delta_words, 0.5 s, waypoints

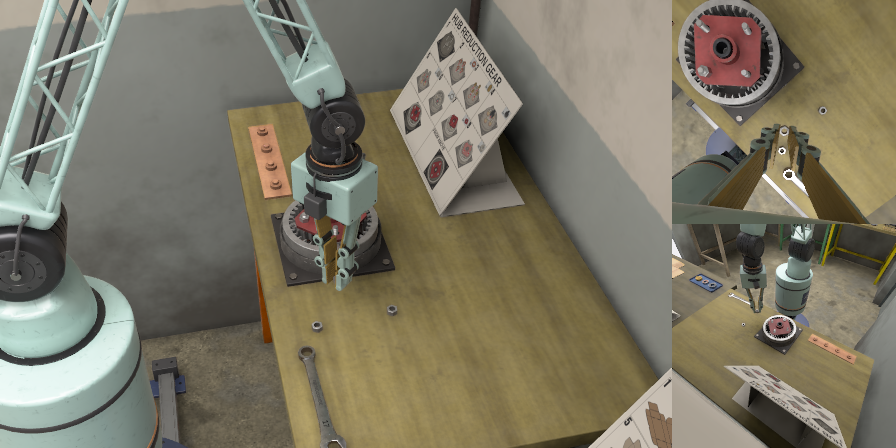R -12 1050 1093, 1 100 0, 79 0 -62, 17. Camera 1938, -1 65 76, 100 1 0

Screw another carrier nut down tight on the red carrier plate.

R up 32 away 17 ccw 39 close 5
